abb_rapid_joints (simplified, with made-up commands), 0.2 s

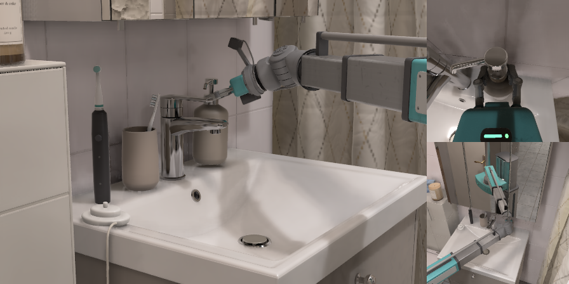R joints 65 156 138 58 -49 113, 540 -770 155, 85 -33 -40, -37 -93 -1, 32. Torso joints 662. Camera 483 694 353, 4 -98 -20, -100 -4 0
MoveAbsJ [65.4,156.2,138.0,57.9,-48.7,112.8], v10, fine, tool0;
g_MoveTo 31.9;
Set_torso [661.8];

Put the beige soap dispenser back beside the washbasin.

MoveAbsJ [64.9,158.5,140.5,55.8,-48.4,114.4], v50, fine, tool0;
g_MoveTo 0.3;
